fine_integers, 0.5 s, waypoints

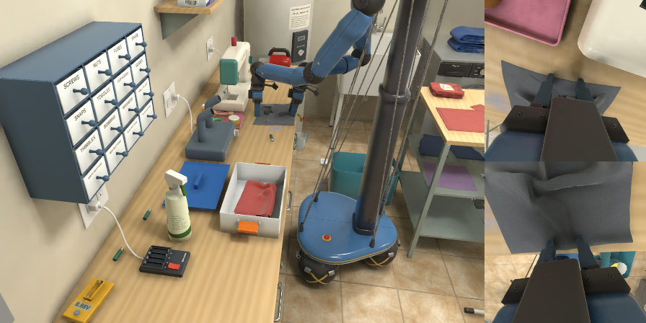R 328 -74 16, 20 3 -98, 14 -99 0, 43. L 503 -49 14, 0 0 -100, 15 -99 0, 44. Base. Camera 252 1697 884, 15 -82 -55, -98 -18 0
32806,-7420,1580,-31026,-2231,-3183,4349,50283,-4863,1372,-31324,-2324,-15,4429,0,0,0

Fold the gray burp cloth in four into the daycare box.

32681,-7407,1373,-31030,-2240,-3247,3343,50219,-4824,1149,-31312,-2223,36,3429,-20,-7,-1
